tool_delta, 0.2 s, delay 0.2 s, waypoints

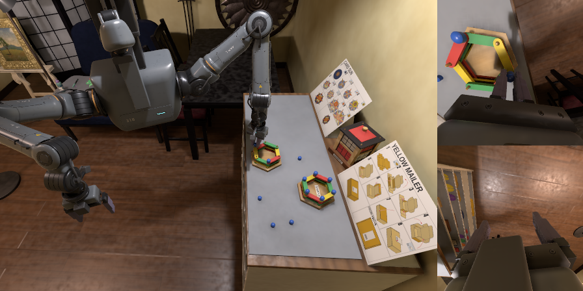R -449 733 360, 0 100 0, -96 0 -28, 94. L 156 916 820, 0 100 0, -84 0 54, 18. Base. Camera 1011, -3 75 66, 100 4 0

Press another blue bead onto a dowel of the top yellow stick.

R500500500 L500500516500500501482 B500500500
